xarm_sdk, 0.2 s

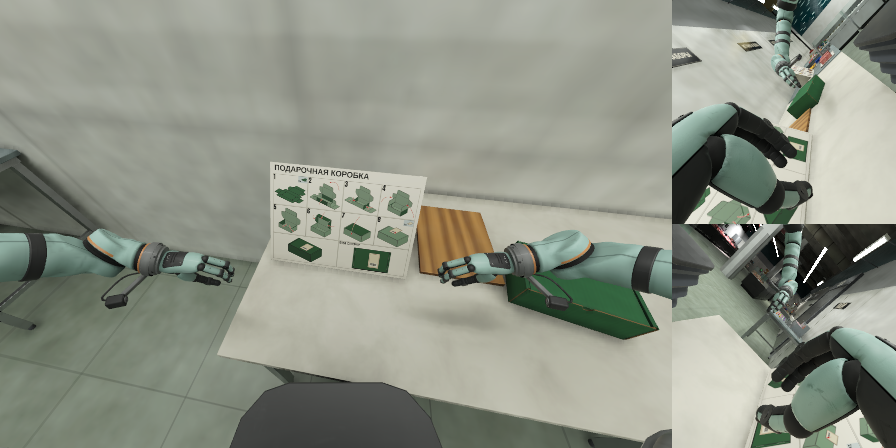R 356 -249 964, 5 49 -87, 8 87 49, 24, tips 12 21 104, 18 58 105, 4 58 105. L 360 253 961, 4 -50 -86, -7 86 -50, 24, tips 13 -21 104, 18 -58 105, 4 -58 106. Base. Head 0 43. Camera 121 3 1409, 67 0 -74, 0 -100 0
right.set_servo_cartesian([356.4, -248.8, 963.9, 150.4, 0.0, 174.8])
right.set_gripper_position(252)
right.move_thumb(12.3, 21.4, 104.3)
right.move_index(17.7, 57.7, 105.0)
right.move_middle(3.8, 58.1, 104.9)
left.set_servo_cartesian([360.3, 252.5, 961.1, -149.9, -0.2, -175.4])
left.set_gripper_position(255)
left.move_thumb(12.6, -21.1, 104.4)
left.move_index(17.6, -57.6, 105.1)
left.move_middle(3.7, -58.2, 105.6)
base.move(0.0, 0.0, 0.0)
head.move(-0.1, 42.9)

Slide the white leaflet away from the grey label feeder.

right.set_servo_cartesian([355.3, -248.7, 964.4, 150.4, 0.0, 174.7])
right.set_gripper_position(255)
right.move_thumb(12.3, 21.1, 104.3)
right.move_index(17.7, 57.7, 104.8)
right.move_middle(3.8, 58.2, 104.9)
left.set_servo_cartesian([359.3, 252.6, 961.4, -149.9, -0.2, -175.5])
left.move_thumb(12.7, -20.6, 104.9)
left.move_index(17.6, -57.5, 105.5)
base.move(3.0, 38.2, 2.0)
